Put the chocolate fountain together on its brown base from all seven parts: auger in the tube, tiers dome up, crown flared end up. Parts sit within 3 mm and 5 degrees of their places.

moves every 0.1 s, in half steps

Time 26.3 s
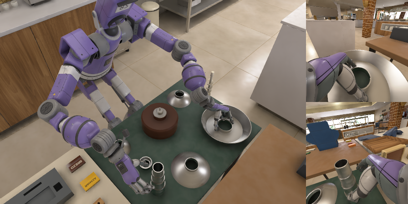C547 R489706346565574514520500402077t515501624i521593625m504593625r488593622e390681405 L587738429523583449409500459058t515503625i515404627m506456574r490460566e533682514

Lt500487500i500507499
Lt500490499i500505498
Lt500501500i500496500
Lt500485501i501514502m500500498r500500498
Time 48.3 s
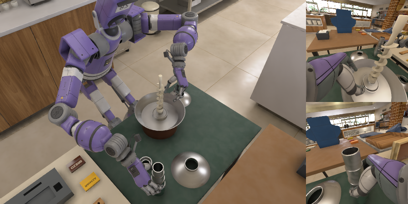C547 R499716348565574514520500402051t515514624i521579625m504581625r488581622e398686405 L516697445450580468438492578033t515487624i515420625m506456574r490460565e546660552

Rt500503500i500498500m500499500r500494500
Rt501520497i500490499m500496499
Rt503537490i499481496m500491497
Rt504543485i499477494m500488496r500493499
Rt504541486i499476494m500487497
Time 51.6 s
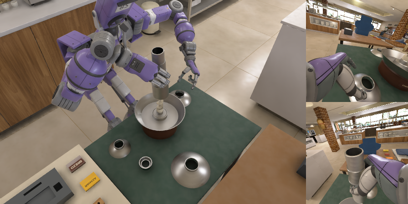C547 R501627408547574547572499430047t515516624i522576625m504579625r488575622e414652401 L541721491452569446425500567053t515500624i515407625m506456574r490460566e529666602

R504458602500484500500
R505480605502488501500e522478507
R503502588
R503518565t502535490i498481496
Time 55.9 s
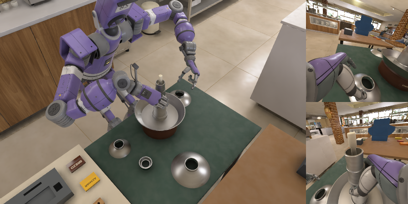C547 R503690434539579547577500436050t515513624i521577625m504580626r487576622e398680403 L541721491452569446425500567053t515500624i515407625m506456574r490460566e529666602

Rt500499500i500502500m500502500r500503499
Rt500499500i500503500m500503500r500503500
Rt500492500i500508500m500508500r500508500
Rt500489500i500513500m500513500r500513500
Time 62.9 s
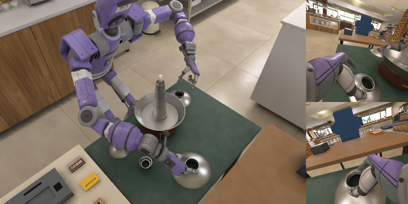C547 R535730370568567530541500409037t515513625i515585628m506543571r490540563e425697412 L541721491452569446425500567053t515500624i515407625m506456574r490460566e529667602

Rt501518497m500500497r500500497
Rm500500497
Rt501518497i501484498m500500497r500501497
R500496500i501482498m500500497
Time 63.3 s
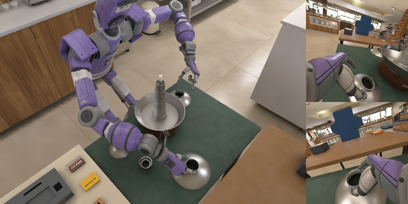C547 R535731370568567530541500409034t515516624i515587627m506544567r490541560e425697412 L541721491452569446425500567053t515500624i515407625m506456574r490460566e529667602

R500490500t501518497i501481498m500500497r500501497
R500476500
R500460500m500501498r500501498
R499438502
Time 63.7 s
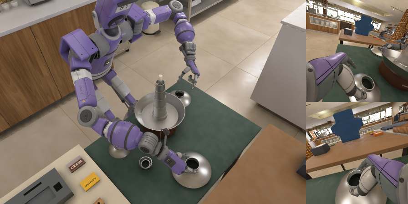C547 R535726370568567530541500409034t515516624i515586626m506544564r490542556e425696411 L541721491452569446425500567053t515500624i515407625m506456574r490460566e529667602

R496416505500498500500
R493398509500496500500
R489392517500494500500
R487384523500490500500e486454479
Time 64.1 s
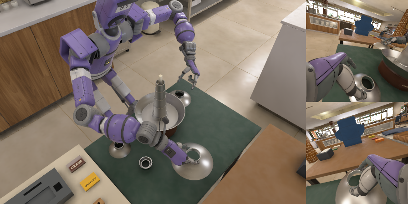C547 R534707372568567531542500409035t515516624i515586626m506545563r490543556e422690408 L541721491452569446425500567053t515500624i515407625m506456574r490460566e529667602

R485390529500488500500e486450479
R483390532500488500500
R480394535500488500500
R478390538500486500500
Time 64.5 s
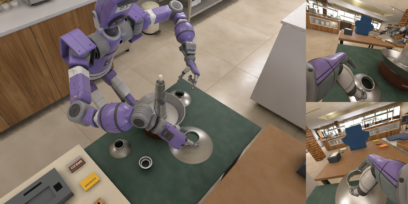C547 R530684378565567537550499413035t515516624i515586626m506545563r490543556e420680404 L541721491452569446425500567053t515500624i515407625m506456574r490460566e529667602

R477394540500486500500
R478392541500488500500
R478392541500488500500
R477396543500488500500
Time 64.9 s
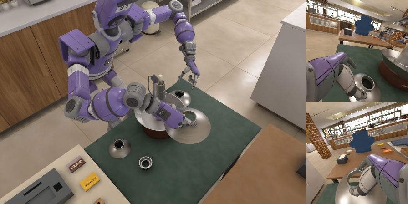C547 R526663387561567542557499418035t515516624i515586626m506545563r490543556e420672402 L541721491452569446425500567053t515500624i515407625m506456574r490460566e529667602

R475396549502486501500e502448497
R470402555502486501500
R465408561500488500500
R461424571500488500500
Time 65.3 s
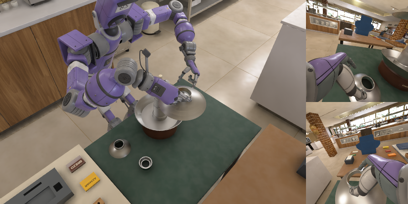C547 R519642398557567547564500423035t515516624i515586626m506545563r490543556e420662402 L541721491452569446425500567053t515500624i515407625m506456574r490460566e529666602

R458440581500488500500
R452460592501486498500
R449484595500488500500
R449514592502488501500e461508495
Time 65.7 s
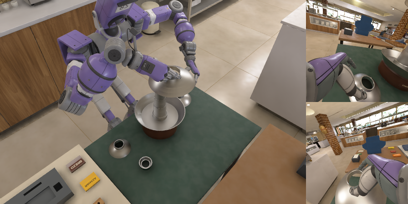C547 R509634417553567552570499429035t515516624i515586626m506545563r490543556e417659401 L541721491452569446425500567053t515500624i515407625m506456574r490460566e529666602

R454542586502490501500
R465574561502492501500
R478592541500494500500
R490592520
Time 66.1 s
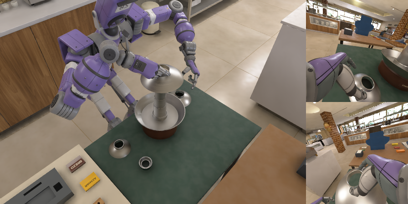C547 R502647430550567555574499433035t515516624i515586626m506545563r490543556e407666401 L541721491452569446425500567053t515500624i515407625m506456574r490460566e529666602

R497582508500496500500
R500568500
R498562499
R498560499502500501500
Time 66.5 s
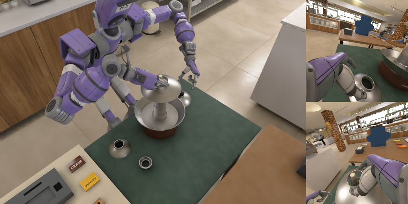C547 R501662431549567555575499434035t515516624i515586626m506545563r490543556e400674402 L541721491452569446425500567053t515500624i515407625m506456574r490460566e529666602

R500558500
R500556500
R500552500
R501546498t500518497m500501499r500501500
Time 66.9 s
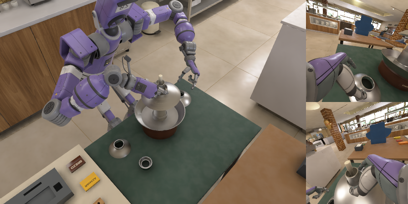C547 R501674431549567556575500434035t516516624i515586626m506545563r490543556e395679403 L541721491452569446425500567053t515500624i515407625m506456574r490460566e529666602

R501534498
R500522500
R500510500
hold
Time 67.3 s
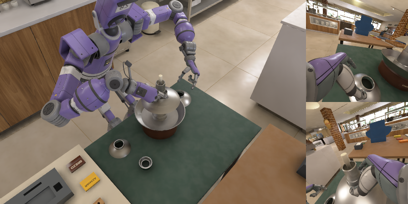C547 R501679432549567556575500434035t515516624i515586626m506546562r490544556e393681404 L541721491452569446425500567053t515500624i515407625m506456574r490460566e529666602

hold
R498500499
R500502500
R499506502499500502500
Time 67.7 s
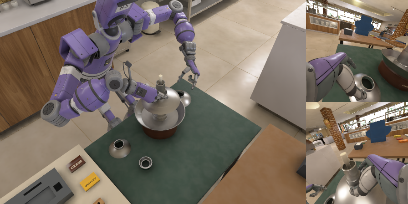C547 R501679431549567556575500434035t515516624i515586626m506546562r490544556e393681404 L541721491452569446425500567053t515500624i515407625m506456574r490460566e529666602

R499512504499500504500
R499516507498500506500
R501516506
R500516503e497496500
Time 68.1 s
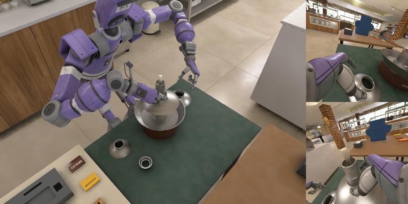C547 R501682432547569555575502434035t514516624i515586626m506546562r490544556e394682404 L541721491452569446425500567053t515500624i515407625m506456574r490460566e529666602

R500522500
R501530498
R498542499
R500550500
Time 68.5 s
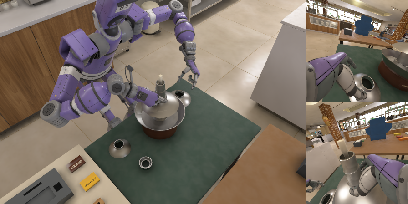C547 R501688432547569555575502434035t515515624i515586626m506546562r490544556e391683405 L541721491452569446425500567053t515500624i515407625m506456574r490460566e529667602

R500546500
R500534500
R498520499
hold
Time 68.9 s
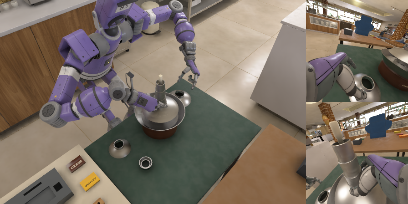C547 R501696433547569555575502434035t515515624i515586626m506546562r490544556e389685406 L541721491452569446425500567053t515500624i515407625m506456574r490460566e529667602

R501504498
hold
hold
R500500500
hold
hold
hold
R500500500
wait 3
Ri502482499
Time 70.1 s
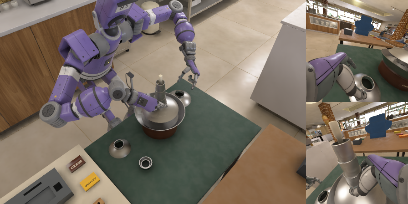C547 R501696432547569555575502434035t515515624i515586626m506546562r490544556e389685406 L541721491452569446425500567053t515500624i515407625m506456574r490460566e529667602

Rt500509499i501492500 L498502499
Rt500499500i499500500 L495506496
Ri499501500 L490514490
Rt500498500i500501500 L483522482
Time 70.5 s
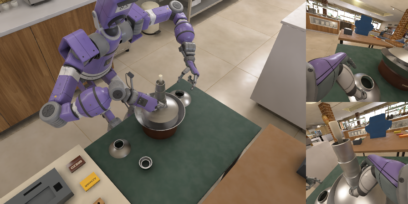C547 R501696432547569555575502434038t516513624i515587626m506546562r490544556e389685406 L540722490452569446425500567053t515500624i515407625m506456574r490460566e529667601

R500500497t500498500i500502500 L480528477
R496498495t500497500i500503500 L477530474
R491490488t500487500i500510500m500499505r500498504 L480528477499500502500
R483480482t499486500i500510499m500498507r500499505 L482524481
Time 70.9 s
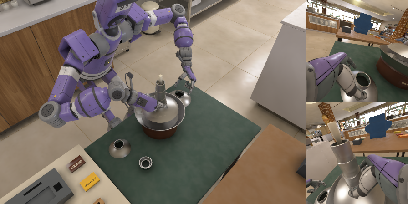C547 R500695431547569555575502434046t515508625i515593627m506545564r490543557e388684406 L536728485451568446426500567053t515500624i515407625m506456574r490460566e532670597

R470468470m500498507r500499505 L488518486
R459464461i500500499m500500506r500499505 L492512491
R452470458500502500500i500501499m500500504r500499504 L495508494
R451482462502504501500i500501499m500500503r500499504 L497504498
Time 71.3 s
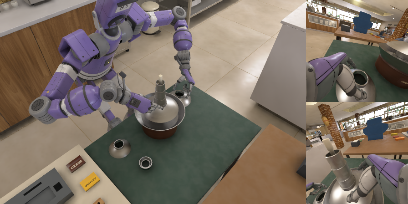C547 R493689424547569555575501433056t515498624i515594627m506544572r490541564e379677407 L534731483451568445426500567053t515500624i515407625m506456574r490460566e533673595

R464492472i500502498 L498502499
R481498485500502500500
R494502495
hold
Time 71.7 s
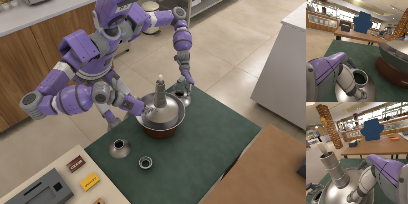C547 R488688420548569554573502432057t515498624i515595625m506543574r490541566e373673409 L534731482451568445425500567053t515500624i515407625m506456574r490460566e533674595

Ri500501500
hold
Lt500495500i500504500
Lt500489500i500509500
Lt500486500i500513500
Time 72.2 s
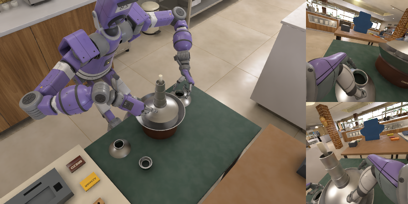C547 R488688420548569554573502432057t515498624i515596625m506543574r490541566e373673409 L534731482451568445425500567046t515495624i515412625m506456574r490460566e533674595

Lt500487500i500513500
Lt500489500i500512500
Lt500501500i500502500
Lt501495500i501507499m500500499
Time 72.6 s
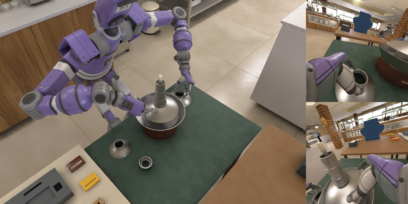C547 R488688420548569554573502432057t515498624i515596625m506543574r490541566e373673409 L534731482451568445425500567033t515487624i514421625m506456574r490460566e533673595

Lt501487499i502514498m500500497r500500497
Lt501481497i502518497
Lt501481497i502517497m500500497r500500497
Lt501479497i502519497m500500497r500500497
Lm500500497
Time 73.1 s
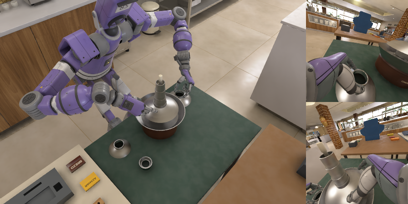C547 R488688420548569554573502432057t515498624i515596625m506543574r490541566e373673409 L534731482451568446425500567031t515485624i515422625m506456569r490460561e533673595

Lm500500497r500500497
Rt500502500i500497500 Lm500500497r500499497
R492500497499502502500t500504500i500494500 L500498500
R483502489499504502500t500504500 L500492500i502520496m500500497r500499498
R460510477499510502500t500502500 L500478500
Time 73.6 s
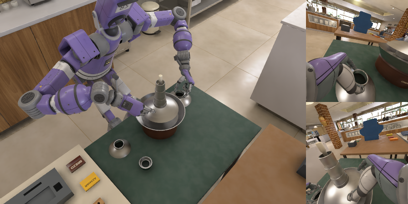C547 R486688419548570553572502431051t515501625i515591625m506543574r490541566e371671409 L534731482451568446425500567031t515485625i515422625m506456565r490459557e533673595

R437518467499518502500t500509501i500491501m500500499r500500499 L500462500
R419528460499524502500t500502500i500497500m500500501r500499500 L500440500m500499498r500499499
R413536458498526503500i500502500m500500501 L500418500
R413542458496526502500e443400564 L500400500500502500500
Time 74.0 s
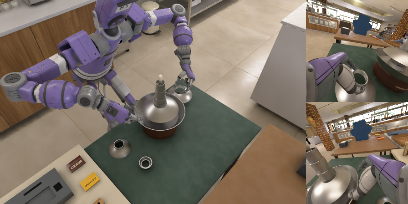C547 R472693411555571544561502421046t515505625i515587626m506543574r490540566e356652419 L534720482451568445425500566031t515485625i515422625m506455563r490458556e532669597

R413546458496528502500e456428560 L498388499
R415544459498528503500e464456553 L498386496500502500500
R414544461498526503500e464480550 L496384492500504500500
R412546460498526503500 L496382489
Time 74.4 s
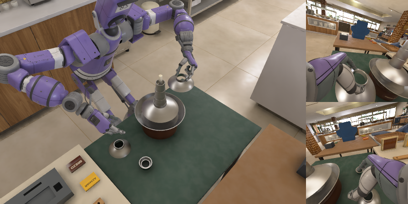C547 R454702402561572531545501410048t515504625i515590626m506543575r490540566e347641431 L534696482451568446426500568031t515485625i515422625m506455562r490458556e531663599

R418550462498526503500 L491386485500504500500
R433558466498522503500 L488388480500504500500
R454566472498516503500 L486390476e524470463
R484562485499510504500 L483388467499504502500e528462451
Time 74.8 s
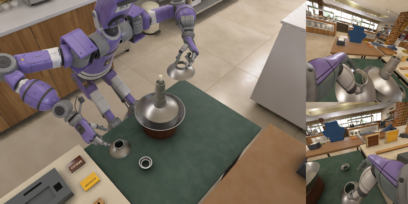C547 R440714395565574520530500405048t515504625i515590626m506543575r490540566e341648438 L531673478449569448428500569031t515485625i515422625m506455562r490458556e535659594

R510550500 L478392460
R516530505 L471400452500504500500
R510516503 L467404444
R504506501 L460416434498502499500
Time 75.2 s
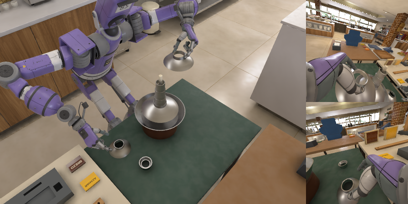C547 R442721395564574519528500404048t515504625i515590626m506543575r490540566e341655435 L526652469448569449430499571031t515485625i515422625m506455562r490458556e541650580

L454426426498504499500
L446444416e510448402
L444464409499502502500e502450403
L441488403499502502500
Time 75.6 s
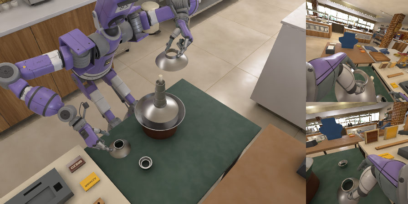C547 R442721395564575519528500404048t515504625i515590626m506543575r490540566e341656435 L515640452447568450432500573031t515485625i515422625m506455562r490458556e543640560

L444514409
L453548423498502499500
L466572443
L480582470
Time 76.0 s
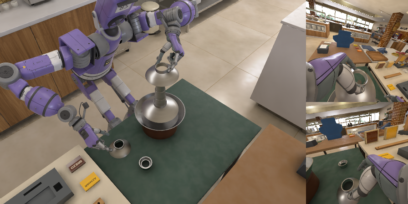C547 R442721395564575519528500404048t515504625i515590626m506543575r490540566e341656435 L505648436446569451433500574031t515485625i515422625m506455562r490458556e543640544

L493574489
L500566500
L500558503e507524511
L502546501
